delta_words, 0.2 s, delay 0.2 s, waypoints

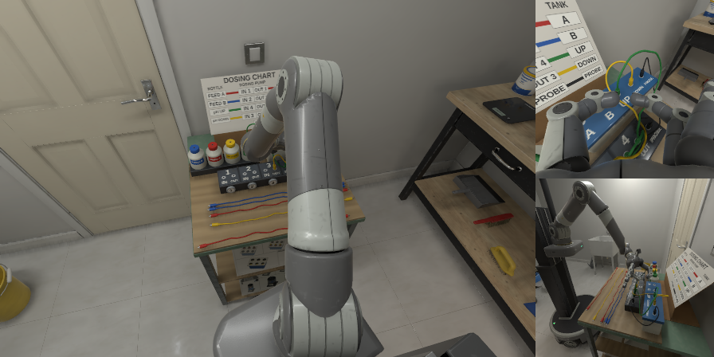R 107 692 832, 52 39 76, 83 0 -56, 15, tips 0 -20 158, 30 125 157, 0 19 161, -30 126 156. Base. Head -28 50. Camera 1665, 0 77 64, 100 0 0

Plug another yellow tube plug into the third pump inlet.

R right 22 up 18 near 73 tipnear 17 ccw 15 tipleft 9 open 1t500500500i500500500m500500500r500499501 B500500500 E501500
